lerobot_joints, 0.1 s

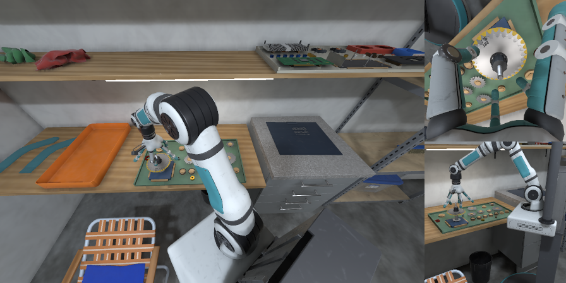R joints -9 24 100 0 57 43, 592 85 163, 0 0 -100, 83 -55 0, 95, tips 0 -57 147, 109 -36 132, 32 44 147, -32 44 147, -109 -35 132. Torso joints 632. Base. Camera 8 140 781, 57 -42 -71, -59 -81 0
{"j1.pos": -9.0, "j2.pos": 23.9, "j3.pos": 99.6, "j4.pos": -0.2, "j5.pos": 56.6, "j6.pos": 42.6, "grip.pos": 60, "thumb_x.pos": 0.0, "thumb_y.pos": -56.6, "thumb_z.pos": 147.1, "index_x.pos": 109.4, "index_y.pos": -35.7, "index_z.pos": 132.4, "middle_x.pos": 32.3, "middle_y.pos": 44.5, "middle_z.pos": 147.0, "ring_x.pos": -32.2, "ring_y.pos": 44.2, "ring_z.pos": 147.2, "little_x.pos": -109.4, "little_y.pos": -35.5, "little_z.pos": 132.4, "t1.pos": 632.1, "forward.pos": 0.0, "left.pos": 0.0, "turn_left.pos": 0.0}

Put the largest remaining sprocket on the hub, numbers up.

{"j1.pos": -5.2, "j2.pos": 20.3, "j3.pos": 103.3, "j4.pos": -0.3, "j5.pos": 56.5, "j6.pos": 37.9, "grip.pos": 67, "thumb_x.pos": 0.0, "thumb_y.pos": -61.3, "thumb_z.pos": 146.8, "index_x.pos": 112.8, "index_y.pos": -36.7, "index_z.pos": 129.4, "middle_x.pos": 34.9, "middle_y.pos": 48.4, "middle_z.pos": 146.5, "ring_x.pos": -35.3, "ring_y.pos": 48.4, "ring_z.pos": 146.7, "little_x.pos": -111.4, "little_y.pos": -36.5, "little_z.pos": 130.4, "t1.pos": 632.0, "forward.pos": 0.1, "left.pos": 0.0, "turn_left.pos": 0.0}
